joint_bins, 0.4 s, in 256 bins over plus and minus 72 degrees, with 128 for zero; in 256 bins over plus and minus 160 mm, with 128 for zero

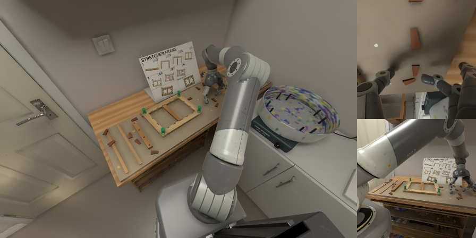R joints 45 50 31 70 -66 93 39, 599 -349 48, -23 -16 -96, 26 -96 10, 63, tips 0 -67 177, 30 108 169, 0 20 159, -30 108 170. Torso joints 707. Camera 11 130 690, 59 -22 -78, -35 -94 0

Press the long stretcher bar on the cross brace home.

128 129 128 127 128 128 128 101 128 134 127 128 141 119 128 131 129 128 142 118 128
